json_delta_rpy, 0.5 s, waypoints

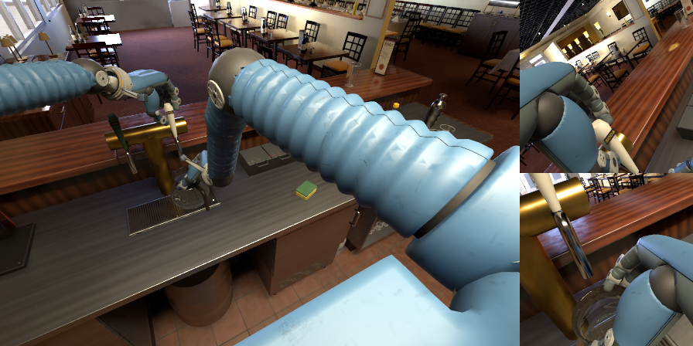R 925 -115 166, 47 55 -69, 77 -64 0, 98, tips 26 10 198, 36 134 200, 7 135 200, -23 134 194. L 973 -109 438, 28 -24 -93, -71 60 -36, 49, tips 24 -39 197, 37 -114 200, 7 -114 200, -22 -115 194. Camera 103 -39 850, 67 -34 -66, -45 -89 0

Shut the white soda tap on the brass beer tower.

{"right": {"position": {"x": -1.7, "y": -0.5, "z": 0.4}, "rotation": {"roll": 0.2, "pitch": 0.1, "yaw": 0.0}, "grip": 0.88, "thumb": {"thumb_x": 0.9, "thumb_y": -20.4, "thumb_z": 0.0}, "index": {"index_x": 0.1, "index_y": 23.2, "index_z": 0.0}, "middle": {"middle_x": -0.1, "middle_y": 21.8, "middle_z": 0.0}, "ring": {"ring_x": 0.9, "ring_y": 21.9, "ring_z": 0.0}}, "left": {"position": {"x": -1.1, "y": -1.3, "z": 0.3}, "rotation": {"roll": -0.1, "pitch": -0.2, "yaw": -0.1}, "grip": 0.58, "thumb": {"thumb_x": 2.2, "thumb_y": 21.5, "thumb_z": 0.6}, "index": {"index_x": 0.0, "index_y": -18.0, "index_z": 0.0}, "middle": {"middle_x": 0.0, "middle_y": -18.0, "middle_z": 0.0}, "ring": {"ring_x": 0.0, "ring_y": -17.0, "ring_z": 0.0}}}
